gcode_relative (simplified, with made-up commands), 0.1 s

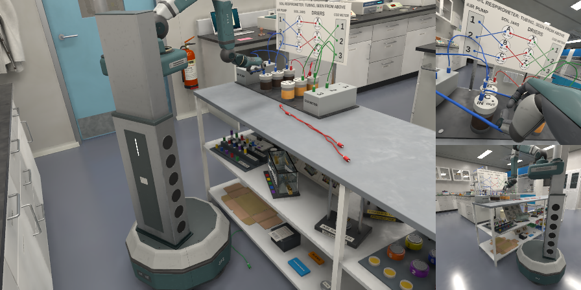R 557 -205 933, 54 10 -84, 59 -76 29, 1, tips 22 35 105, 18 60 108, 6 43 73. Base. Camera -1046 -1131 1437, 71 55 -44, 58 -81 -8

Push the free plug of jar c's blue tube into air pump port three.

G91 G1 X8.8 Y8.1 Z3.7 A-0.1 B0.3 C1.3 S3.1
M100 (thumb) 0.1 -2.0 -0.8
M100 (index) 0.0 -1.3 -1.0
M100 (base) -0.2 0.0 -0.1
